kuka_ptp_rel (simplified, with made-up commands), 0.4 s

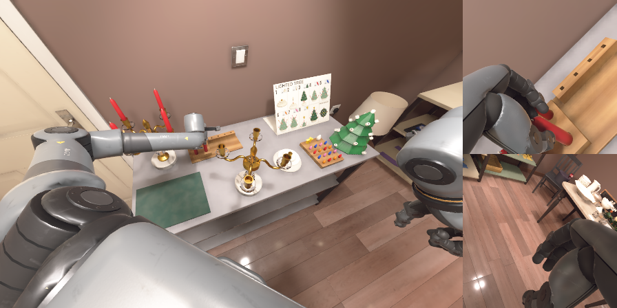R joints 105 91 -96 131 -91 115 -28, 358 -287 340, 0 -5 -100, -13 -99 5, 37, tips 16 20 123, 26 73 124, 6 74 125, -13 41 66. L joints 30 76 -57 104 30 -59 90, 586 398 114, 1 -1 -100, -83 -56 -1, 24, tips 17 -27 123, 25 -67 124, 6 -68 124, -13 -40 67. Torso joints 714. Base. Head 24 50. Camera 120 32 685, 59 26 -77, 41 -91 0

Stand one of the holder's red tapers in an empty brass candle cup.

R: PTP_REL {A1 0.01, A2 0.08, A3 0.00, A4 0.07, A5 0.00, A6 0.00, A7 0.00}
L: PTP_REL {A1 -0.34, A2 -0.55, A3 -0.17, A4 -0.52, A5 -0.69, A6 0.30, A7 0.26}
L: GRIP(28.2)
